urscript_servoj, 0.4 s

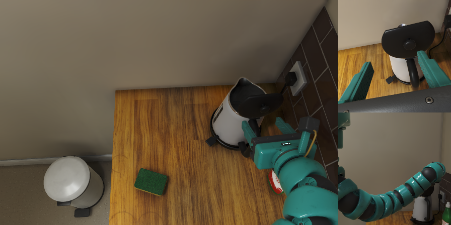R joints 102 16 -30 19 14 -37 -55, 532 -682 328, 83 5 -56, 6 -100 -1, 70. Torso joints 853. Camera 299 -462 889, 44 -1 -90, -5 -100 -1
servoj([1.7782, 0.2762, -0.5183, 0.3398, 0.2427, -0.6544, -0.9634])
rq_move(93)
set_torso([0.853])

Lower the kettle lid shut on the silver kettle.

servoj([1.7918, 0.2689, -0.5077, 0.3396, 0.2655, -0.6484, -0.9868])
